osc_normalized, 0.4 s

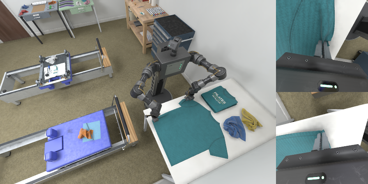R 521 -406 844, 0 0 -100, -100 -2 0, 4. L 420 97 814, 0 0 -100, -100 -2 0, 4. Base. Camera 881 -691 2081, -52 17 -84, 34 94 -2

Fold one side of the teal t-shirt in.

[0.000, 0.000, 0.000, 0.000, 0.000, 0.000, 0.89, 0.025, 0.002, 0.000, -0.002, 0.003, -0.002, 0.92, 0.000, 0.000, 0.000]
